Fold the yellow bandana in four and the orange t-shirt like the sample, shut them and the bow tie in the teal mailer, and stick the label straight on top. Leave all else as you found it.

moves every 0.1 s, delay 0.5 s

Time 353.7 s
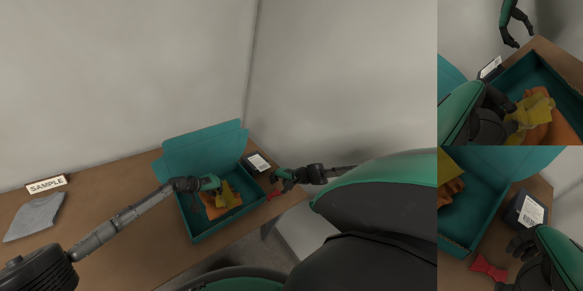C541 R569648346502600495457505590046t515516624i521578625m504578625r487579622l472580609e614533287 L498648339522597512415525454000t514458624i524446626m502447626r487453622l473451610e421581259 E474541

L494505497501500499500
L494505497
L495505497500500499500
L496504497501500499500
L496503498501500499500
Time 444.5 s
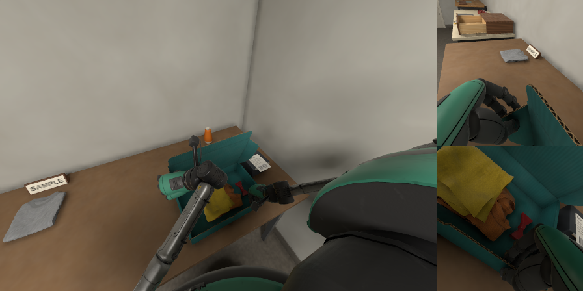C541 R540658330507599488453514587000t516539624i522552625m504552625r488552622l473549609e608549295 L457607331474576560592502538003t517457624i529434626m503443625r490457556l478458551e453598243 E474541

L498499499500503501500t501501499i500497500m500499499e488500500
L498499499500503500500t501502500i500496500m500500499e489501500
L498500499500504501500t500513500i498494499m501494498r500500503l500501503e488501500
L498500499500504501500t499518501i497491499m502487498r500501503e488501499
L497499498500504501500t499518501m502484498r500502507l501502506e492501496
L498499498500504501500i497497500m503487499r500501504e497502494
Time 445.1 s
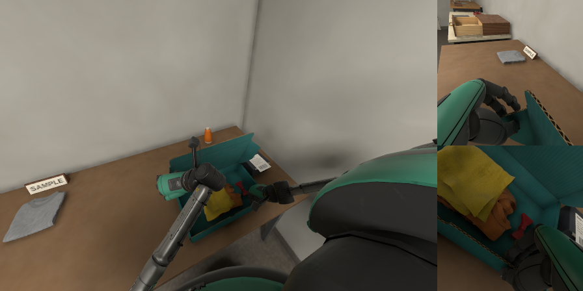C541 R540658330507599488454514587000t516539624i522552625m504552625r488551622l472549609e608549295 L456607331475576561594504535008t516459624i529433626m503439626r490457556l478458551e450599242 E474541

L497500498500503501500t499505500i498502500m503492499r500501503l500500503e498503494
L497500499500503501500m502501501r500500502l500500502
L498500499500503501500m500505501
L498499499500504501500r500500502l501501502
L498500499500503501500m499505500r500500502
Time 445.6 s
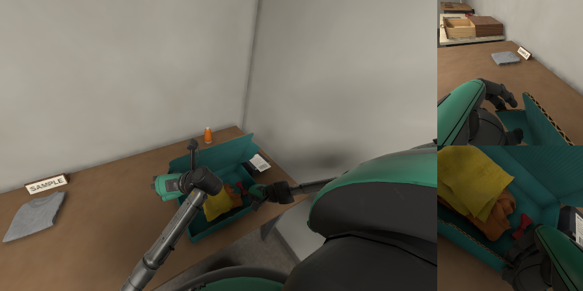C541 R540658330507599488453514587000t516539624i522552625m504552625r488551622l472549609e608549294 L456607330478575562596505528035t516475624i526423625m504426625r490459559l478460554e445599242 E474541

L498500499500503501500
Lm500503500r500500502
hold
hold
hold
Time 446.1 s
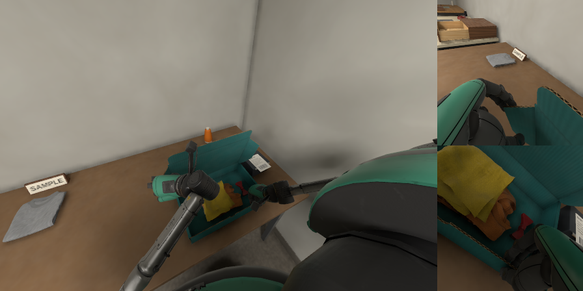C541 R540658330507599488453514587000t516539624i522552625m504552625r488551622l472549609e608549294 L454607330480575563597507522041t515480624i524425626m507422625r490459564l478461558e443600239 E474541

L499499501499502500500
L498498501499504501500
L497496501499506501500
L497495501498507501500
L497494501498508501500m500499500
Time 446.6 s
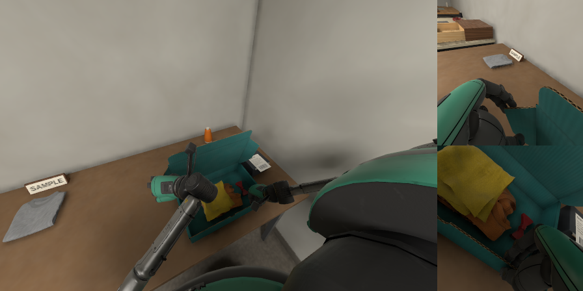C541 R540658330507599488453514587000t516539624i522552625m504552625r488551622l472549609e608549295 L454607330481575564598507520040t515480624i524425626m506425626r490459566l479461559e441600238 E474541

L497493500498508502500
L497491500497509502500
L497489500497510502500m500501500
L497487499498511502500
L498486498498511503500
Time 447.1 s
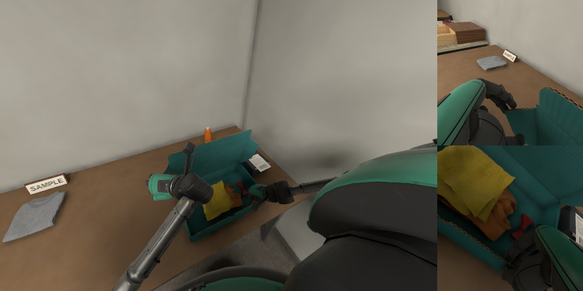C541 R540658330507599488453514587000t516539623i522552625m504552625r488551622l472549609e608549295 L453605330486576563599509511039t515480624i524425626m506426625r490459566l479461559e439600238 E474541

L500483497497511503500e485496500
L500480496497512503500e484495502
L500478496497512503500
Rt502519492l502499500 L500478496498513503500
L501477496498513504500
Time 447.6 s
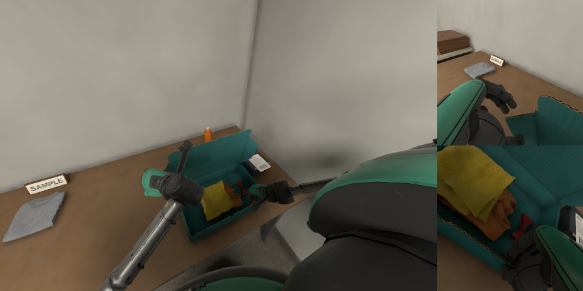C541 R540658330507599488454514587000t516539623i522552625m504552625r488551622l472549609e608549294 L452600330494578562599513493039t515480624i524425626m506426625r490459566l479461559e433600236 E474541

L502477497497513504500
L503478497497513504500
L503479498497513503500
L502481499497514504500e488492505
Rl500498499 L502484500497514504500e487492505
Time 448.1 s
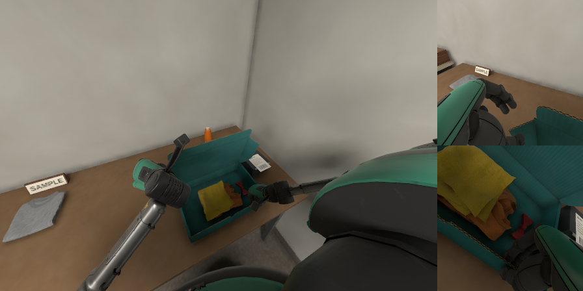C541 R540658330507599488454514587000t516539624i522552625m504552625r488551622l473549609e608549294 L453590328503581559594518471039t515480624i524425626m506426625r490459566l479461559e426598237 E474541

L503489502499513504500e488493502
L505492504500513504500
L507493506501513505500
L508495508501513506500
L510496510501512505500
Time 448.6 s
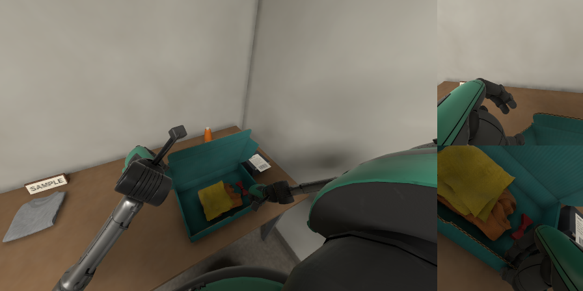C541 R540658330507599488454514587000t516539624i522552625m505552625r488551622l474549609e607549295 L454580327510584553583522449039t515480624i524425626m506426625r490459566l479461559e420595239 E474541

L511496511501512505500
L512496512501511505500
L512497512501511504500
L512497512501511504500
L511498511501510504500
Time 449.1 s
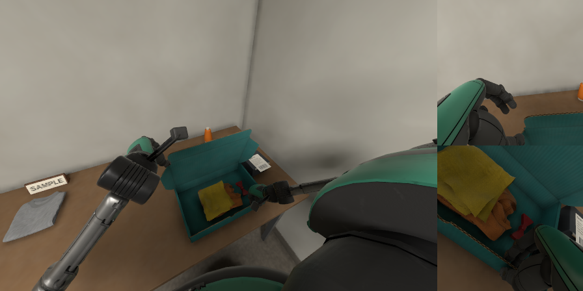C541 R540658330507599488453514587000t516539624i522552625m505552625r488551622l473548609e608549295 L458576329514585550567529432039t515480624i524425626m506426625r490459566l479461559e415592240 E474541

L511499511501509504500
L510500510501508503500
L509504509
L509509508500502500500
L509512508e503500502
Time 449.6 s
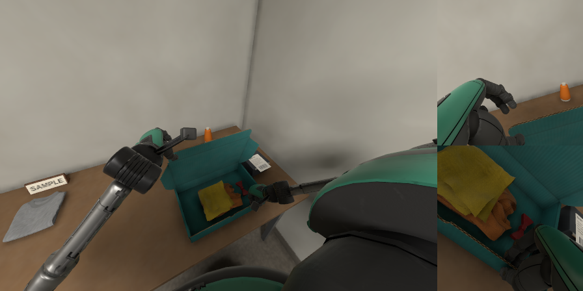C541 R540658330507599488453514587000t516539624i522552625m505552625r488551622l473548609e608549295 L464575335517586549550535421039t515480624i524425626m506426625r490459566l479461559e414589244 E474541

L507512506
L504507504
hold
hold
hold
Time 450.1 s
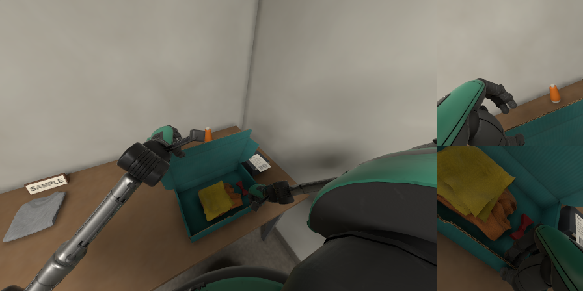C541 R540658330507599488453514587000t516539624i522552625m505552625r488551622l473548609e608549295 L469577340518586547541537417039t515480624i524425626m506426625r490459566l479461559e415588246 E474541

Rt501519493m500495497l500499500 L499503500500500501500t500495500i500506500m500505500
L499506501501500502500
L499509502501500503500i500506500m500505500
L499509502501499503500t500497499i499502499m500502499
L500511502500499503500t501488497i499506498m500506498r500500498l500499498
L500510502500500504500t500499500i500501500m500501500r499500500l500499500
